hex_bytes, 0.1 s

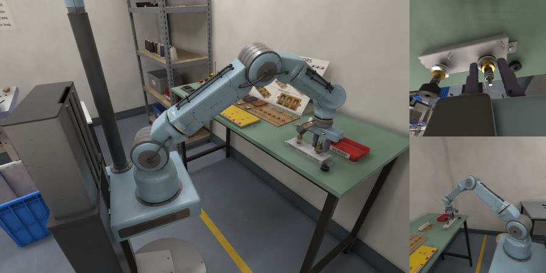R 421 484 719, 0 100 -1, 54 0 -84, 33. Base. Camera 1386, -2 52 86, 100 3 0

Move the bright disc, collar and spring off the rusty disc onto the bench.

8008027D48008008009B7800800800
